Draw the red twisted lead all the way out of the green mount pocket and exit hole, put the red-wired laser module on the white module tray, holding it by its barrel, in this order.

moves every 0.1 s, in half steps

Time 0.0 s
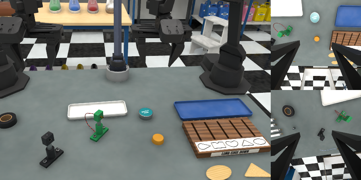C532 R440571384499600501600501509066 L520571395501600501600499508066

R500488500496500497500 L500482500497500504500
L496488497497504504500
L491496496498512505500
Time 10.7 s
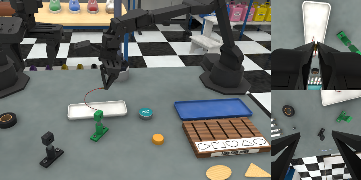C532 R440571384499600501600501509066 L482604414481598496517499401005

L540548503498498513500
L541540505
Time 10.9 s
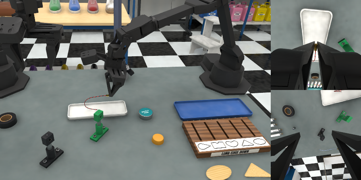C532 R440571384499600501600501509066 L485610414481598496517500401005

L532526505495498512500
L523514504495498512500
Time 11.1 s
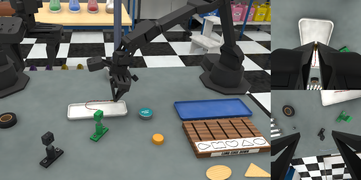C532 R440571384499600501600501509066 L490617415480598496518500402005

L512502500
L503492496498500508500
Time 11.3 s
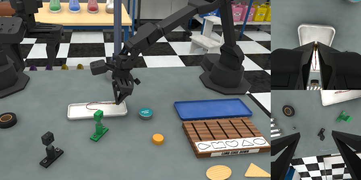C532 R440571384499600501600501509066 L491620416479598496518500402005

L497480495
hold
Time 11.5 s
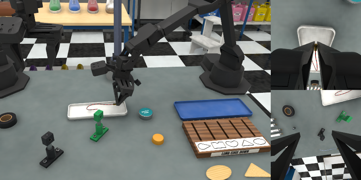C532 R440571384499600501600501509066 L491620415479598496517500402005

hold
hold
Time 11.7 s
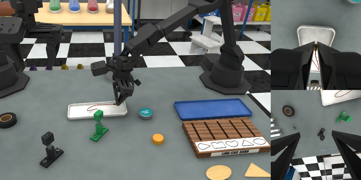C532 R440571384499600501600501509066 L491620415479598496518500402005

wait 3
L495478496
L495484496
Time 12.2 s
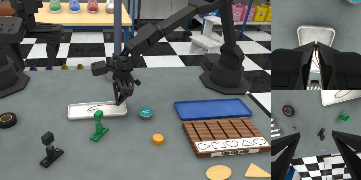C532 R440571384499600501600501509066 L491620415479598496518500402005

L496492497498498505500
L498500496499498503500
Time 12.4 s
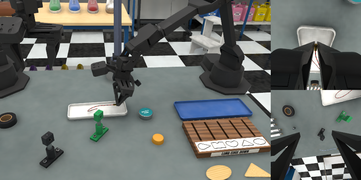C532 R440571384499600501600501509066 L491621415478598496518500402005

L498506496
L499512498500500500500
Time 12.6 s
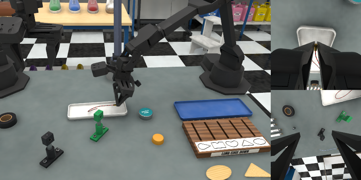C532 R440571384499600501600501509066 L491621415478597496518500402005

L499512498
L499508498
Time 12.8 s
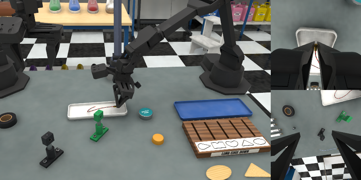C532 R440571384499600501600501509066 L491623416479598496518500402005

L498504496
L498502496
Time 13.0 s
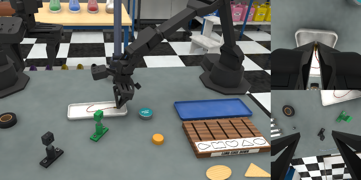C532 R440571384499600501600501509066 L491624416479598496518500402005

hold
hold
